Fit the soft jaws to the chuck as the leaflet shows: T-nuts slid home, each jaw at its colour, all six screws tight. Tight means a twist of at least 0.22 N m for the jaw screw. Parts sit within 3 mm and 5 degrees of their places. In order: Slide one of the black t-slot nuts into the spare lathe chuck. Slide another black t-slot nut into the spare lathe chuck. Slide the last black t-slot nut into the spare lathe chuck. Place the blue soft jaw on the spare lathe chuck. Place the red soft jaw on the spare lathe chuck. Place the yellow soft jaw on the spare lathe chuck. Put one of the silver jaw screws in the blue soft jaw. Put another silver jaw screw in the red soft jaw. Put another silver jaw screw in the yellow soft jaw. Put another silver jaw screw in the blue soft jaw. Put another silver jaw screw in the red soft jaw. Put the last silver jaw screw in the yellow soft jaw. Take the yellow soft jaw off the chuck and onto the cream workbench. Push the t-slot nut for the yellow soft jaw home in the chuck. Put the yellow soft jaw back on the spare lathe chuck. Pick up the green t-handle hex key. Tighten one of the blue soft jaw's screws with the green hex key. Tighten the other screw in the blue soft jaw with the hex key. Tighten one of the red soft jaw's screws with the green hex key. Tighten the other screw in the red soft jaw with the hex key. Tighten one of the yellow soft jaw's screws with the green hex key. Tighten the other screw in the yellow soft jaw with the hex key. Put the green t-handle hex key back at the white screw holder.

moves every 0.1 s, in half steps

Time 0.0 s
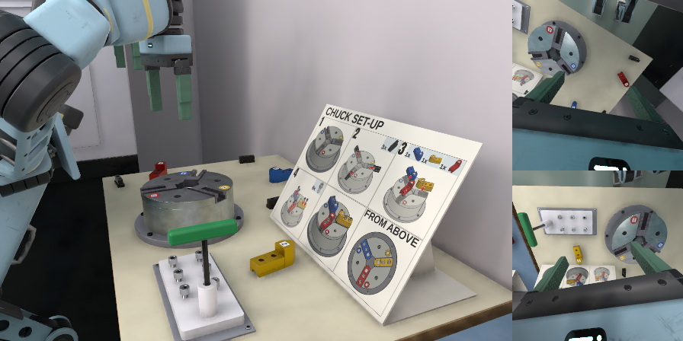C518 R464532429500600500441500581110e439509364 L426517502500600500441499581110e380498552

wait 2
R500502500 L500502500
Re502496498 Le499494504
Re503492495 Le499490508
Re503490495 Le500488510
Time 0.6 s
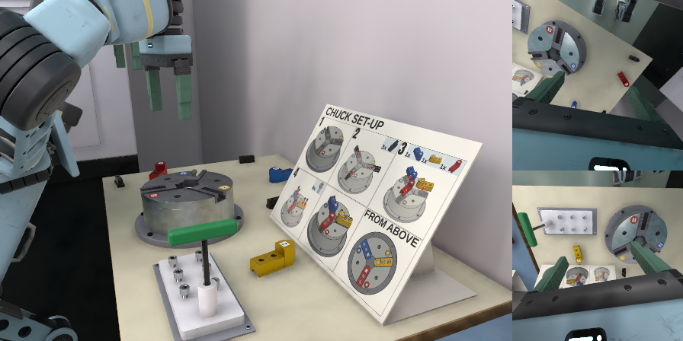C518 R464532429500600500441500581110e439508363 L426517502500600501442499581110e380496553

Re503488493 Le500488510
R500502500e503486493 L502502502e500484510
Re505484493 Le500482512
Re505482491 Le500480512
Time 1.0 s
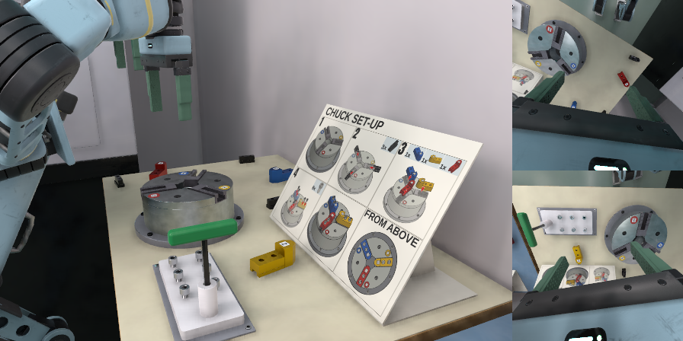C518 R464532429500600500441500581110e440505361 L426517502500600501441499581110e380493555

Re503480491 Le500478512
R500502500e503478491 Le498478511
R500502500e503476491 Le498476511
Re503474491 Le495474509
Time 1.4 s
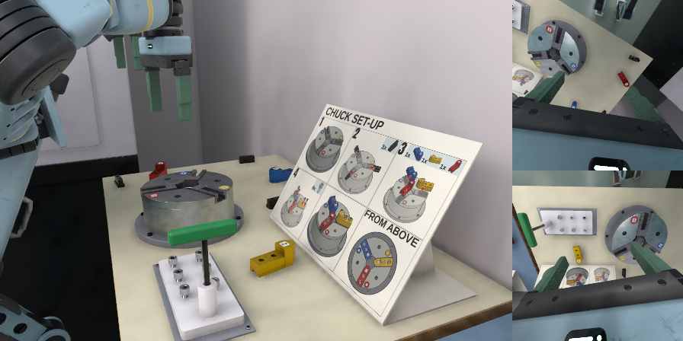C518 R464532429500600500441500581110e440500359 L426517502500600501442499581110e380488557

R500502500e501472492 L502502500e495472507
Re499468492 Le493474507
Re497464492 Le493472505
Re497460494 Le490470504
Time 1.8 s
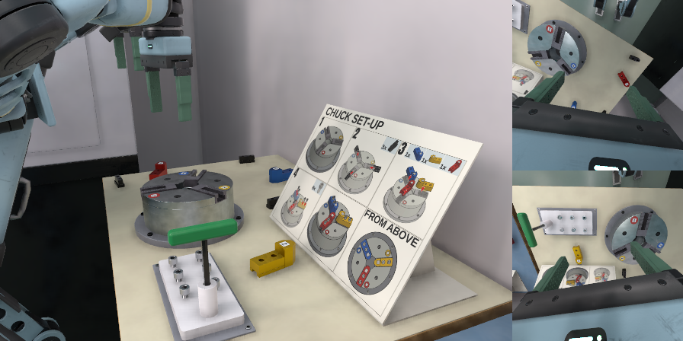C518 R464532429500600500441500581110e440493358 L427518502500600501442499581110e379482559

Re495454495 Le488468500
Re493454497 L500500502e487470498
Re492456499 Le487474496
Re492458499 L500500500e487478494
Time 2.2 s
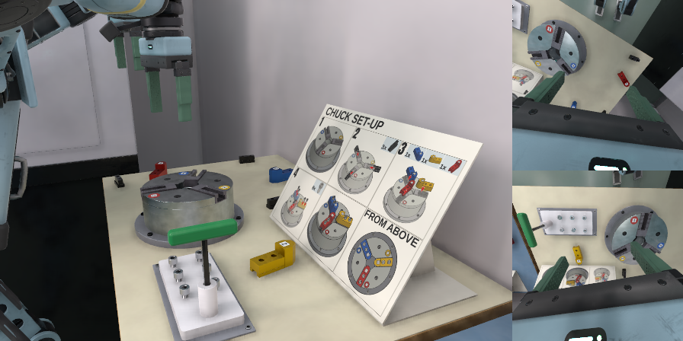C518 R464532429500600500441500581110e438483357 L426518502499600500442499581110e376475558

R500498500e492460499 Le486480492
R500496500e492464501 L500496500e486480492
R500498498e494472501 Le491488494
Re494480501 L500498500
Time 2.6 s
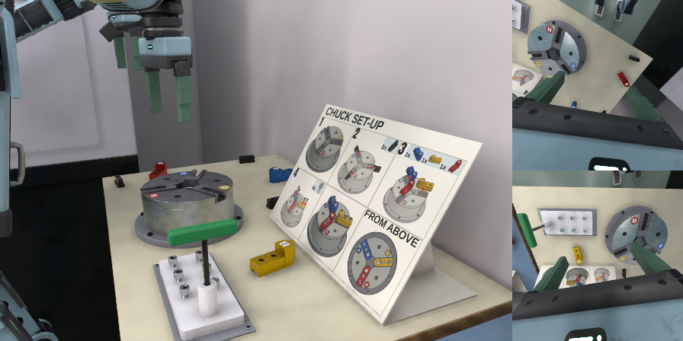C518 R464532429500600500441500581110e437475357 L426518502499600500442499581110e373471556

R500496500
hold
hold
hold
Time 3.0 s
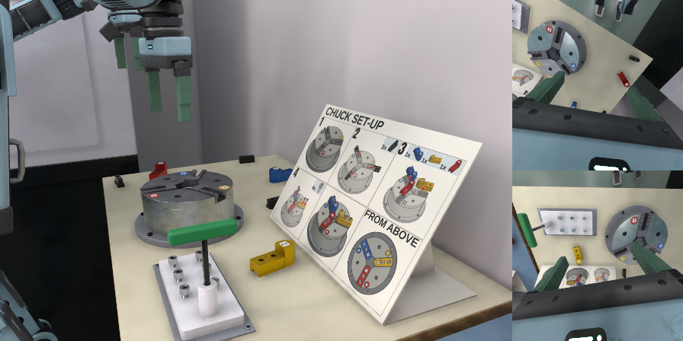C518 R464532429500600500441500581110e436473357 L426518502499600500442499581110e373471556

hold
hold
hold
B500499500
B499495500
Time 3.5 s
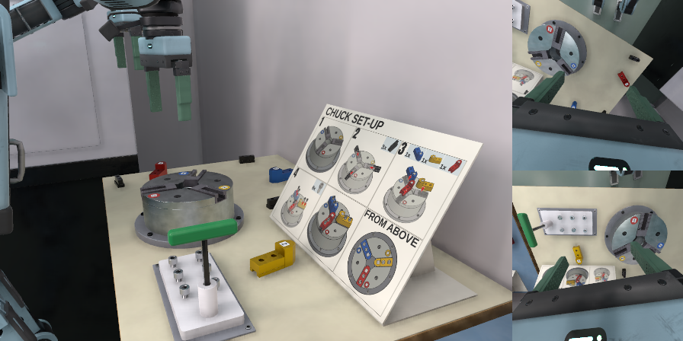C518 R464532429500600500441500581110e436473357 L426517502499600500442499581110e373471556

B499490500
B498485500
B498480500
B497476500
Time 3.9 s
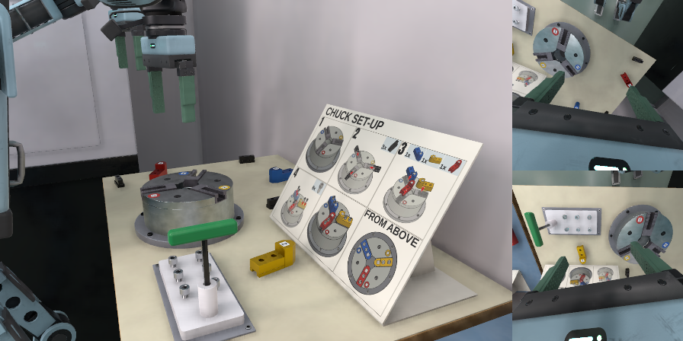C518 R467532424500600500441500581110e439473352 L429517496499600500442500581110e376471550

B497473500
B496470500
B496467500
B496465500
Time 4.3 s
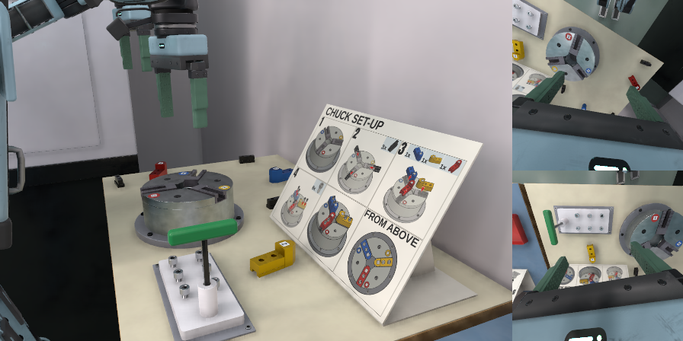C518 R473532412500600500441500581110e446473340 L436517485499600500442499581110e382471539

B496464500
B496464500
B496465500
B495466500
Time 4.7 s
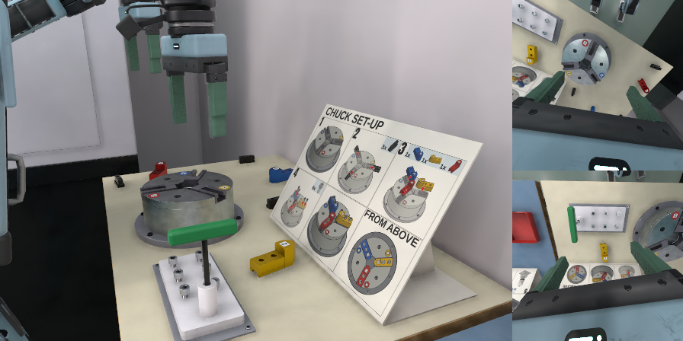C518 R481532398500600500441500581110e454473326 L444517470499600500442499581110e390471525

B496468500
B496470501
B497473501
B497478500
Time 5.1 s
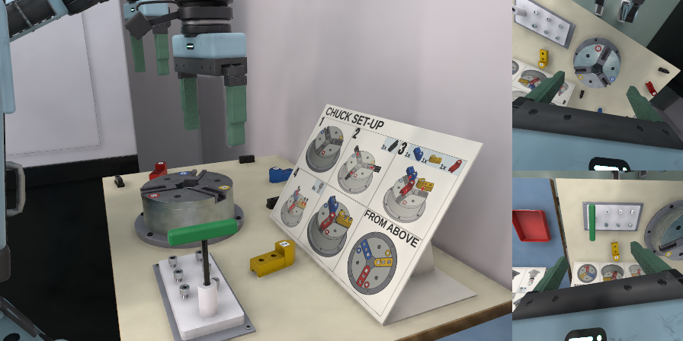C518 R488532386500600500441500581110e460473314 L450517458499600500442499581110e396471513

B498482499
B499487500
B499492500
B499496500
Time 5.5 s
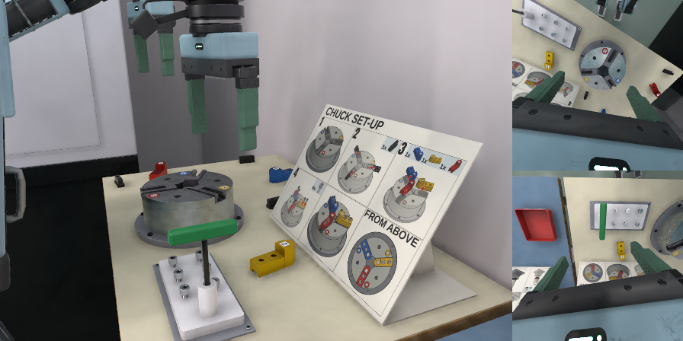C518 R491532380500600500441500581110e463473309 L454517453499600501442499581110e400471507

hold
hold
hold
hold
